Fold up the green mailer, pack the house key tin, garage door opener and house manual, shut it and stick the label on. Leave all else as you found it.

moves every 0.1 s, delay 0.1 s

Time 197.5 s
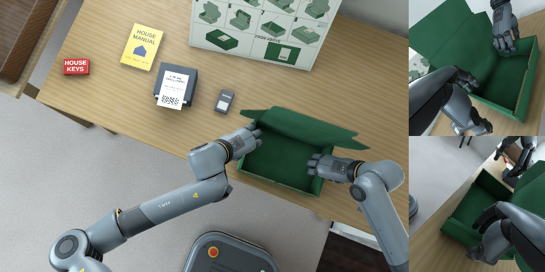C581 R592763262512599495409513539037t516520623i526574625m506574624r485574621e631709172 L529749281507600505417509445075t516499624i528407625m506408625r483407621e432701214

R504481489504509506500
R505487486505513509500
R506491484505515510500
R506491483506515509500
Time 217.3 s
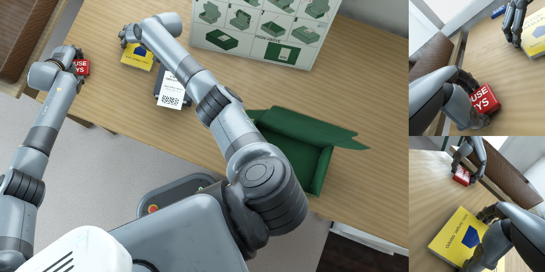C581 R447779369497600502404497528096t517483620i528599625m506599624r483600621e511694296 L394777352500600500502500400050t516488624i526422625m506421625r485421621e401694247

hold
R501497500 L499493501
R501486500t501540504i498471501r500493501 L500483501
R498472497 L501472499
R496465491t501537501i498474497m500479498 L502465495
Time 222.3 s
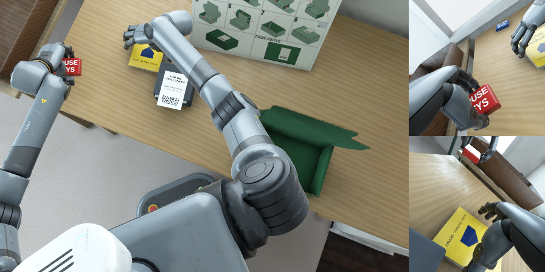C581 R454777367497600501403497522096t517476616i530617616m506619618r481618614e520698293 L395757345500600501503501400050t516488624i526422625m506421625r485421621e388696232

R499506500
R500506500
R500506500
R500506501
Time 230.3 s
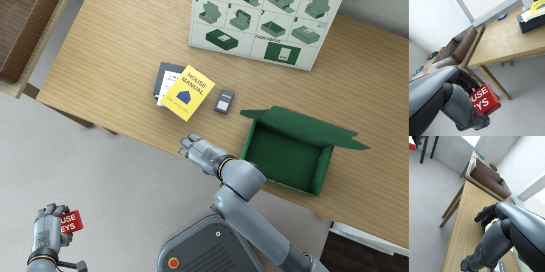C581 R497740271492600506421490560080t516499623i528595625m506595624r483595621e578708187 L407744227498600508530509405050t516488624i526422625m506421625r485421622e416694110

Li500511498r499502500
Li500511499r499502500
Li500511499r499502500
Li500511499r499502500
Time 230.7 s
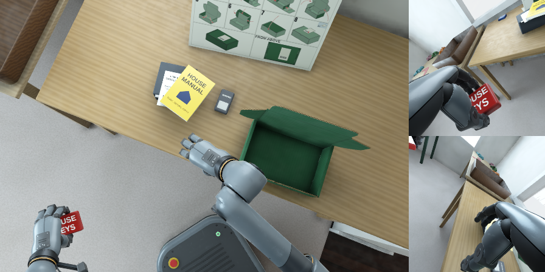C581 R498740270492600506421490560080t516499623i528595625m506595624r483595621e578708187 L408744227498600508530509405050t516488624i526421625m506421625r485421621e416694110

R500501500 Li500511498r499502500
R497502515t500494500i501506500m500506500r499506500 Li500511498r499502500
R493504536501499501500t501489499i501510499m500511500r499510500 Li500511498r499502500
R490505549t501485496i501515496m500516498r499514498 Li500511499r499502499
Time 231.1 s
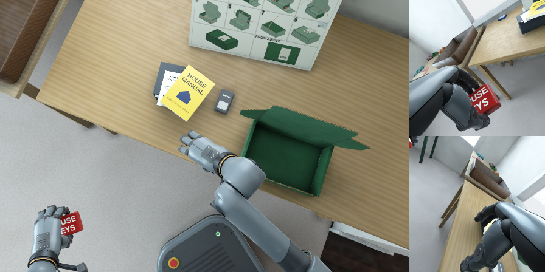C581 R497740275492599506421490560087t516495623i528599625m506598624r483599621e578709190 L408744226498600509530509405050t516488624i526422625m506421625r485421621e416694110

R490506552500499501500t500487495i501512495m500514496r499514496 Li500511499r499503499
R490505551501499501500t500491495 Li500511499r499502500
R490504549 Li500511498r499502500
R490504549501499501500 Li500511498r499502500
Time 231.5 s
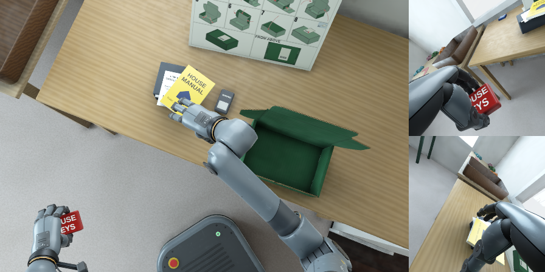C581 R492742297491599507420489558096t517479618i530612620m506614621r481614617e572711210 L408744227498600508530509405050t516488624i526421625m506421625r485421621e416694110

R490505549501499502500t500499499 Li500511498r499502500
R491507549t500500499 Li500511499r499502500
R491509545501500501500 Li500511499r499502500
R494514531t500501500 Li500511499r499502500
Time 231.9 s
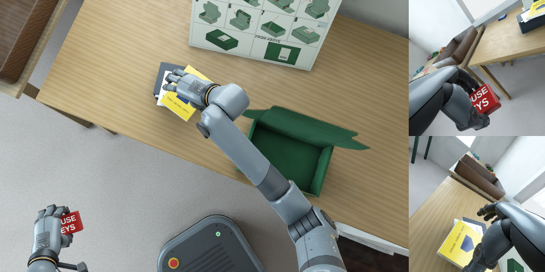C581 R487744318489599507419487558096t517479617i530613620m506615620r481615617e564708228 L408744227498600509530509405050t516488624i526421625m506421625r485421621e416694110

R498523512 Li500511499r499502500
R500520500501500500500 Li500511498r499502500
R500510498 Li500511498r499502500
Li500511498r499502500
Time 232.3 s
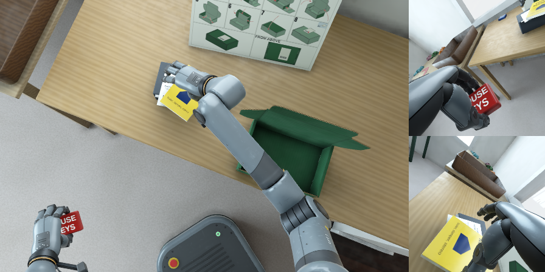C581 R486751324488599508419486557096t517480617i530613620m506615620r481615617e560707233 L408744227498600509530509405050t516488624i526422625m506421625r485421621e416694110

Lt502479497i501511499r499502499
Li501511499r499503499
Li501511499r499502500
Li501511499r498502500
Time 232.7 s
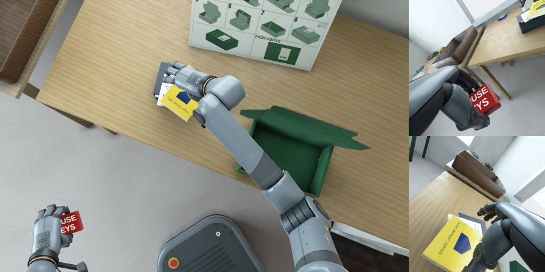C581 R486752324489599508419486557096t517480617i530613620m506615620r481615617e560707233 L408744227498600508530509405050t517488624i526421625m506421625r485421621e416694110

Li501511498r498502500
Li501511498r498502500
R501504500e498501498 Li501511498r498502500
R502506499 Li501511499r498502500
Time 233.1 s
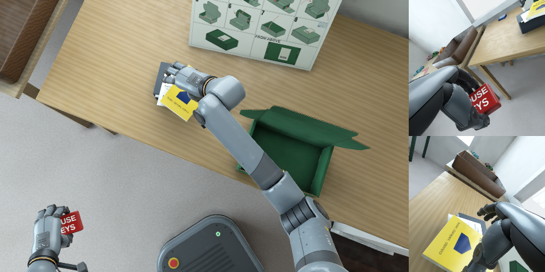C581 R486752324489599508419486557096t517480617i530613620m506615620r481615617e559707233 L408744227498600509530509405050t517488624i526422625m506421625r485421621e416694110

R502507499 Li501511499r498502500
R501506499 Li501511499r498502500
R501506499 Li501511499r498502500
R501506500 Li501511499r498502500
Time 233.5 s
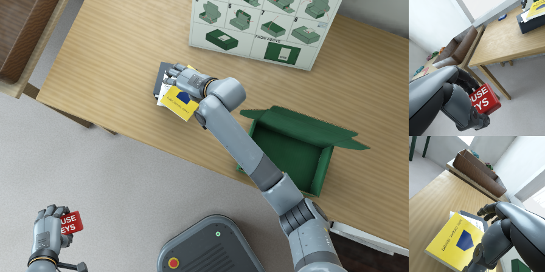C581 R487754324489599508419486557096t517480617i530613620m506615620r481615617e559707232 L408744227498600509530509405050t517488624i526421625m506421625r485421621e416694110

R500507500 Li501511498r498502500
R500507500 Li501511498r498502500
R500506500 Li501511498r498502500
R500506500 Li501511499r498502500
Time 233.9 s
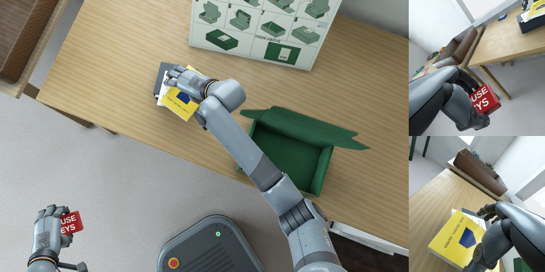C581 R487757324489599508419486557096t517480617i530613620m506615620r481615617e559707232 L408744227498600509530509405050t517488624i526422625m506421625r485421621e416694110

R500506500 Li501511499r498502499
R500506500 Li501511499r498502499
R500506500 Li501511499r498502500
R500507500 Li501511499r498502500
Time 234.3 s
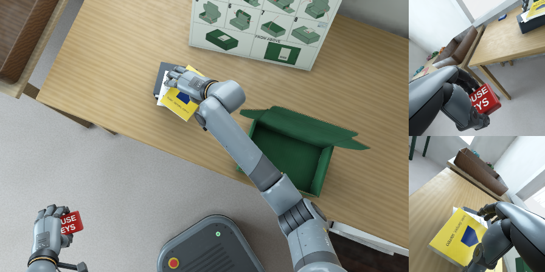C581 R487759324489599508419486557096t517480617i530613620m506615620r481615617e559707232 L408744227498600509530509405050t517488624i526421625m506421625r485421621e416694110

R500507500 Li501511498r498502500
R500506500 Li501511498r498502500
R501506500 Li501511498r498502500
R501506500 Li501511499r498502500
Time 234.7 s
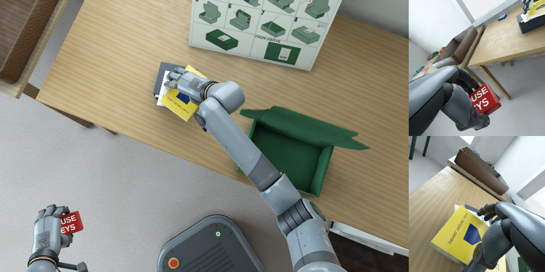C581 R487761324489599508419486557096t517480617i530613620m506615620r481615617e558707232 L408744227498600509530509405050t516488624i526422625m506421625r485421621e416694110

R500507500 Li501511499r498502500
R500507500 Li501511499r498502500
R500506500 Li501511499r498502500
R500501500 Li501511499r498502500
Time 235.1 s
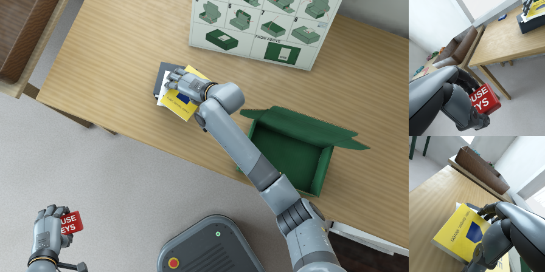C581 R487763324488599508419486557096t517480617i530613620m506615620r481615617e558707232 L408744227498600509530509405050t517488624i526421625m506421625r485421621e416694110

Li501511498r498502500
Li501511498r498502500
Li501511498r498502500
R501501500 Li501511499r498502500
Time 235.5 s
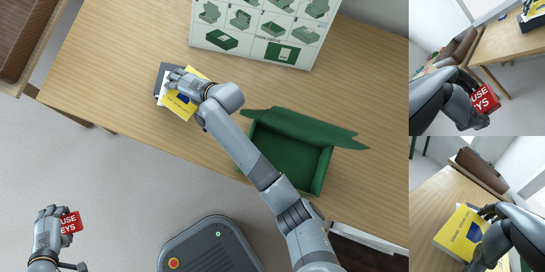C581 R487763324488599508419486557096t517480617i530613620m506615620r481615617e558707232 L408744227498600508530509405050t516488624i526422625m506421625r485421621e416694110

Li501511499r498502500
Rt500501501i500496502m500497502r500496502 Li501511499r498502500
R500500500t500507504i499491504m500491504r501490504 Li501511499r498502500
R500499500t500510505i499488505m500487504r501487504 Li501511499r498502499
R501500500t500510505i499490503m500487503r501489502 Li501511498r498502499
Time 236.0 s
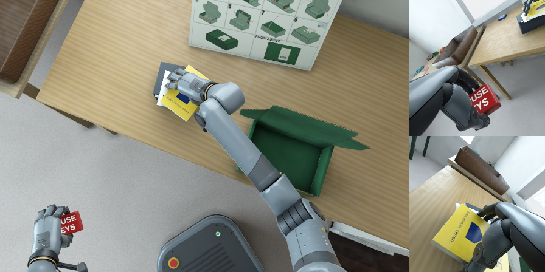C581 R487762324488599508419486557096t517483620i529607622m506611623r482608620e558707232 L408744227498600509530509405050t517488624i526421625m506421625r485421621e416694110

Rt500498499i500503499m500488502r500497500 Li501511498r498502500
Rt500489495m500493501r500500501 Li501511498r498502500
Rt500509504i500501500m500499501r500498501 Li501511499r498502500
Rt500518507i500495502m500498501r500498501 Li501511499r498502500
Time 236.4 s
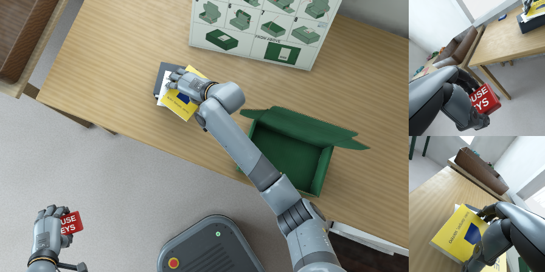C581 R487762324488599508419486557096t517477617i529609622m506604624r482604621e558707232 L408744227498600509530509405050t517488624i526422625m506421625r485421621e416694110

Rt500523507i499492503m500494501 Li501511499r498502500
Ri500492502m500491501r500496501 Li501511499r498502500
Rt500516504i500491502 Li501511499r498502500
R500503500 Li501511498r498502500
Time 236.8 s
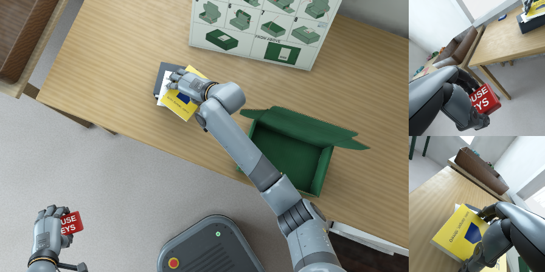C581 R487762324488599508419486557096t517486621i529607623m506605624r482605621e558707232 L408744227498600509530509405050t517488624i526421625m506421625r485421621e416694110

R500501500r500495501 Li501511498r498502500
R500498500 Li501511498r498502500
R500495500 Li501511499r498502500
R500493500 Li501511499r498502500
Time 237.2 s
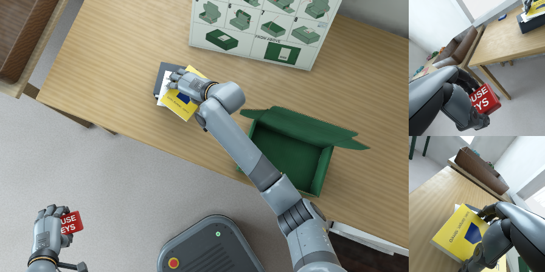C581 R487761324489599508419486557096t517485621i529606623m506604624r482604621e559707232 L408744227498600508530509405050t517488624i526422625m506421625r485421621e416694110

R500490500 Li501511499r498502500
R500488500t499514504m500491501r500495501 Li501511499r498502500
R500491500 Li501511499r498502500
Li501511498r498502500
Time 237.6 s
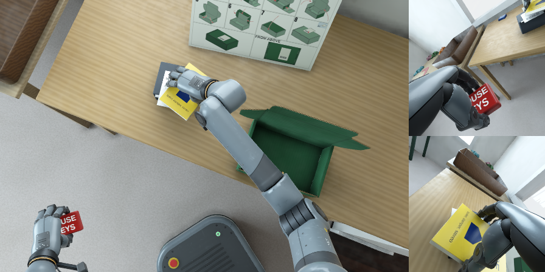C581 R487757324489599508419486557096t517484621i529606623m506604625r482604621e559707232 L408744227498600509530509405050t517488624i526421625m506421625r485421621e416694110

Li501511498r498502500
R499501500 Li501511498r498502499
R499500499 Li501511499r498502499
R498496494 Li501511499r498502500
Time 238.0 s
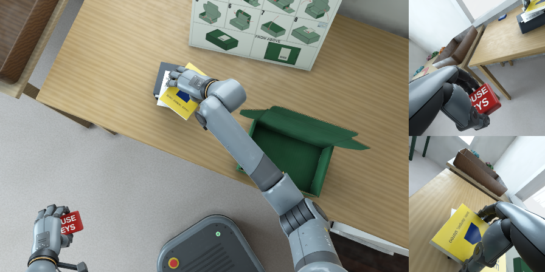C581 R487756324489599508419486557096t517484621i529606623m506604625r482604621e559707232 L408744227498600508530509405050t517488624i526422625m506421625r485421621e416694110

R498492487500501500500 Li501511499r498502500
R502493474500506500500t500515504i500493502m500492501r500495501 Li501511499r498502500
R509497463500511500500 Li501511499r498502500
R512498458500514500500 Li501511498r498502500
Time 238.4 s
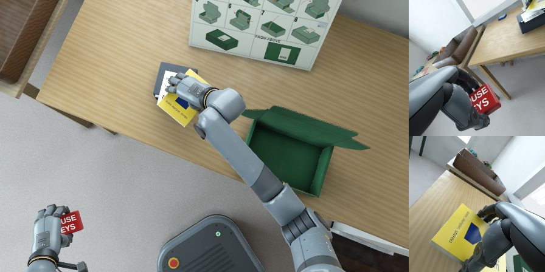C581 R488753313489599509425486564096t517484621i529606623m506604625r482604621e562711221 L408744227498600508530509405050t517488624i526421625m506421625r485421621e416694110

R513497459500515499500e506508452 Li501511498r498502500
R513498460499515499500e512503458 Li501511498r498502500
R513499461499515499500e516499462 Li501511499r498502500
R518500465499515500500e515497461 Li501511499r498502500
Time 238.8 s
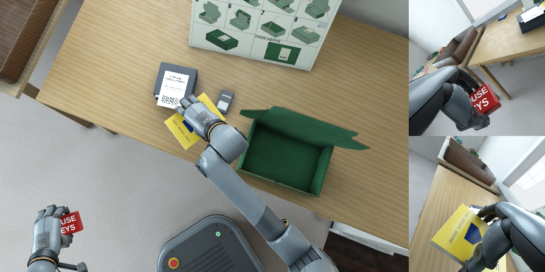C581 R494752298492599510439487578096t517484621i529605623m506604625r482603621e565713205 L408744227498600508530509405050t516488624i526422625m506421625r485421621e416694110

R525500469499516500500e517494464 Li501511499r498502500
R531501474499517499500e522490470 Li501511499r498502500
R535502478500518499500e518489470 Li501511499r498502500
R538502481500518500500e517488471 Li501511498r498502500
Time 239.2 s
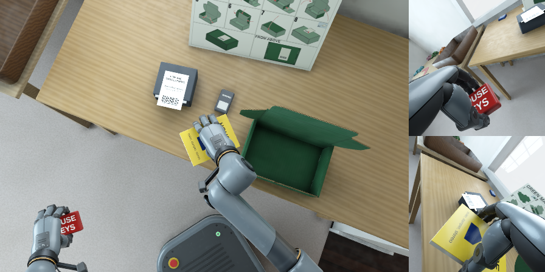C581 R506752285495599512460487591096t517484621i529605623m506604625r482603621e573710190 L408744227498600509530509405050t517488624i526421625m506421625r485421621e416694110

R538502481499518500500e514488471 Li501511498r498502500
R540502481499518499500e515486474 Li501511498r498502500
R541502482499518499500e511485473 Li501511499r498502500
R543503484499518500500e512484476 Li501511499r498502500
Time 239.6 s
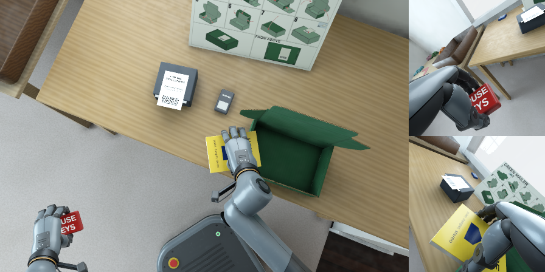C581 R523752277498599512487488598096t517484621i529605623m506604625r482603621e580705177 L408744227498600508530509405050t516488624i526422625m506421625r485421621e416694110

R544503486499518500500e513484479 Li501511499r498502499
R545503487500518499500e507485478 Li501511499r498502499
R544502488500517499500t499513504i500493502m500492501r500494501e506485480 Li501511499r498502500
R541503492499515499500e505488486 Li501511498r498502500
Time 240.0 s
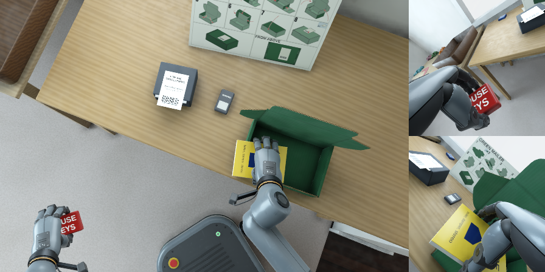C581 R542753271501599511514488598096t517484621i529605623m506604625r482603621e584698166 L408744227498600508530509405050t517488624i526421625m506421625r485421621e416694110

R537505498499512499500e502493492 Li501511498r498502500
R531507506500509500500i500495502m500493501r500495501e502499500 Li501511498r498502500
R524507512500505500500 Li501511499r498502500
R513504510 Li501511499r498502500
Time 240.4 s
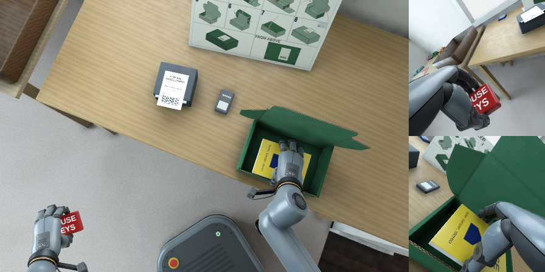C581 R557755272503599510530489595096t516482620i529605623m506603625r482603621e585695162 L408744227498600509530509405050t516488624i526422625m506421625r485421621e416694110

Rt500515505i500493502r500495501 Li501511499r498502500
R500500500 Li501511499r498502500
Li501511499r498502500
Ri501494502r500495501 Li501511498r498502500
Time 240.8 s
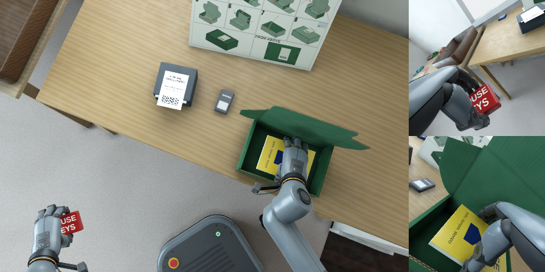C581 R559755274503599510530489595096t516482620i529605623m506603625r482603621e586695164 L408744227498600509530509405050t517488624i526421625m506421625r485421621e416694110

R500501500500501500500 Li501511498r498502500
R502503502499501500500 Li501511498r498502500
R506506506498500500500i501493502r500495501 Li501511499r498502500
R507509508498500501500 Li501511499r498502500
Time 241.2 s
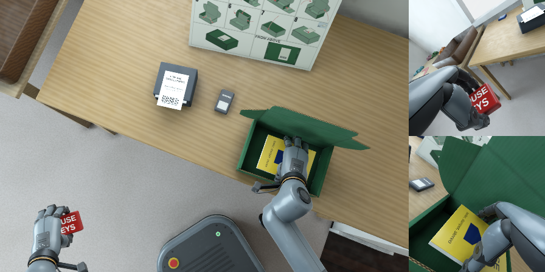C581 R560756274503600509531490594096t517482620i529606623m506603625r482603621e586696165 L408744227498600509530509405050t517488624i526422625m506421625r485421621e416694110

R506513507498500501500 Li501511499r498502500
R504517505498500501500i501494502r500494501 Li501511499r498502500
R502519502i501494502r500494501 Li501511499r498502500
R500521500499500500500i501493502r500494501 Li501511498r498502499
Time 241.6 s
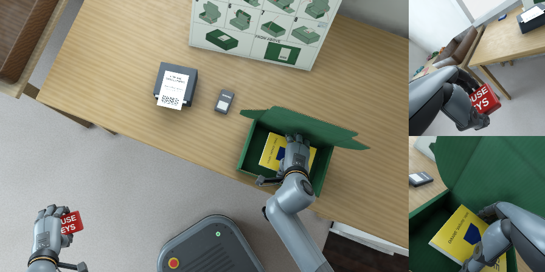C581 R562762277502600506531494595096t517482620i529606623m506603625r482603621e587698169 L408744227498600509530509405050t517488624i526421625m506421625r485421621e416694110

R499523499499500500500i501493502r500494501 Li501511498r498502499
R500524500499500500500i501493502r500494501 Li501511498r498502500
R500524500499500501500i501494502r500494501e499503506 Li501511499r498502500
R500519500499500501500i501494502r500494501 Li501511499r498502500
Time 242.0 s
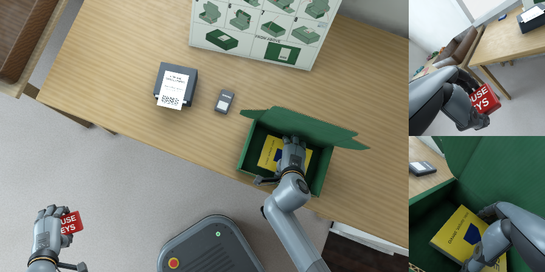C581 R562773277501600504531496595096t517482620i529606623m506603625r482603621e584700171 L408744227498600509530509405050t517488624i526422625m506421625r485421621e416694110

Ri501493502r500494501 Li501511499r498502500
R500502500i501493502r500494501 Li501511499r498502500
Ri501493501r500494501 Li501511499r498502500
Ri501494501r500494501 Li501511498r498502500
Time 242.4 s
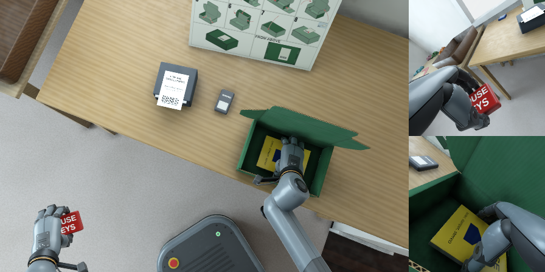C581 R562775277501600504531496595096t517482620i529605623m506603625r482603621e584701172 L408744227498600509530509405050t517488624i526421625m506421625r485421621e416694110

R500502500i501494502r500494501 Li501511498r498502500
R500504500i501494502r500494501 Li501511498r498502500
R500505500i501494502r500494501 Li501511499r498502500
R500505500i501494502r500494501 Li501511499r498502500
